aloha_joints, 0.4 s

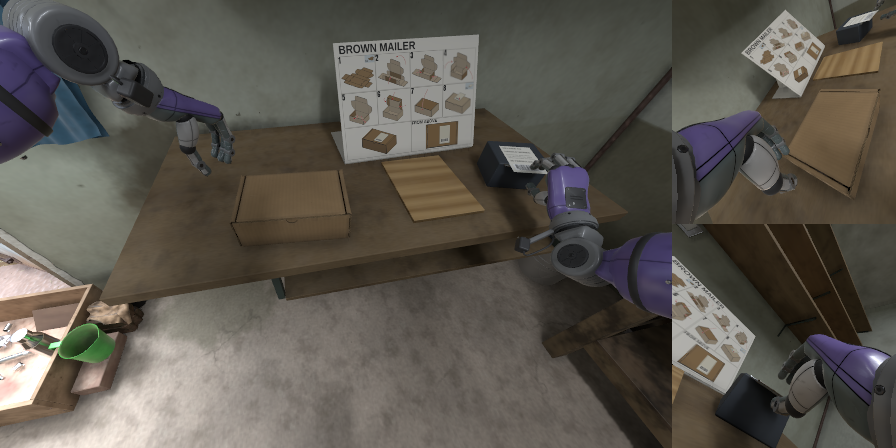R joints 80 84 -93 95 -59 -64 149, 543 -542 903, 84 -35 -42, 40 -13 91, 28, tips 15 25 125, 21 68 125, 4 69 125, -12 68 121. L joints 118 42 -77 89 84 -66 7, 610 124 985, -3 2 -100, -77 63 3, 30, tips 15 -24 124, 21 -69 125, 4 -69 125, -13 -70 122. Torso joints 370. Base. Camera 182 -16 1248, 66 -13 -74, -19 -98 0
[2.061, 0.738, -1.342, 1.548, 1.462, -1.158, 0.125, 0.31, 0.015, -0.024, 0.124, 0.021, -0.069, 0.125, 0.004, -0.069, 0.125, -0.013, -0.070, 0.122, 1.396, 1.459, -1.620, 1.653, -1.036, -1.122, 2.598, 0.29, 0.015, 0.025, 0.125, 0.021, 0.068, 0.125, 0.004, 0.069, 0.125, -0.012, 0.068, 0.121, 0.370, 0.000, 0.000, 0.000]

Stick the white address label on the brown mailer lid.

[2.064, 0.738, -1.341, 1.548, 1.464, -1.161, 0.125, 0.31, 0.015, -0.024, 0.124, 0.021, -0.069, 0.125, 0.004, -0.070, 0.125, -0.013, -0.070, 0.122, 1.519, 1.377, -1.716, 1.516, -1.024, -1.076, 2.637, 0.29, 0.015, 0.025, 0.125, 0.021, 0.068, 0.125, 0.004, 0.068, 0.125, -0.012, 0.068, 0.122, 0.369, 0.000, 0.000, 0.000]
